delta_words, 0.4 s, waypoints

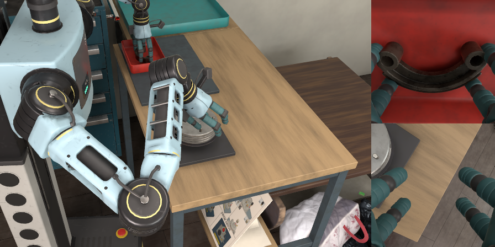R 78 685 813, 48 85 23, 72 -24 -65, 50, tips 19 -33 131, 19 33 131, -19 33 131, -19 -33 131. L -154 850 1435, -1 100 0, 32 0 -95, 94, tips 20 54 131, 19 -57 131, -19 -45 132, -19 42 133. Base. Camera 887, 1 65 76, 100 -2 0

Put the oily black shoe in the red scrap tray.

R right 1 tipleft 1t500500500i500501500m500500500r500500500 L up 8 tipright 1 open 17t499512500i500490500m500481499r500523499 B500500500
